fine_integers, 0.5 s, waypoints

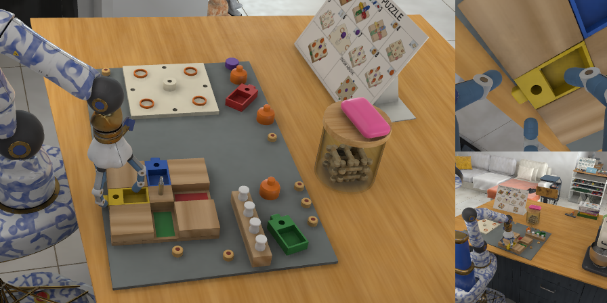R 237 -166 62, 5 -1 -100, 35 -94 3, 74, tips 0 -44 146, 42 24 146, -37 21 147. Base. Camera 17 -1304 1152, 30 71 -64, 94 -32 9
23718,-16556,6245,30713,5572,673,7387,0,-4380,14649,4206,2385,14633,-3710,2106,14663,0,0,0

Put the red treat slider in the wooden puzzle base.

38159,-5401,7830,31094,4828,923,7173,0,-4430,14653,3862,2204,14619,-3825,2112,14640,24,22,1
